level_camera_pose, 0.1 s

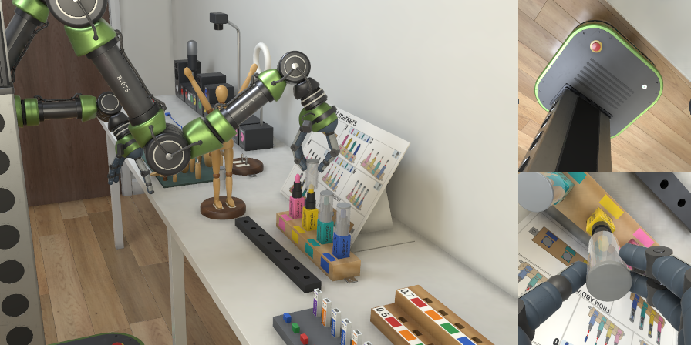R 133 490 1412, -6 100 3, -94 -7 33, 22, tips 0 -20 145, 12 19 146, -12 20 146. L -373 666 1731, 0 100 0, 84 0 -54, 126, tips 0 75 145, 12 -74 147, -12 -74 147. Base. Camera 697, 0 34 94, 100 -1 0
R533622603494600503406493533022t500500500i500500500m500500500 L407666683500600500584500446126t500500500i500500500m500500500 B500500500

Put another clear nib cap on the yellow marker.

R533627603495600503406494533008t500507498i500493498m500493498
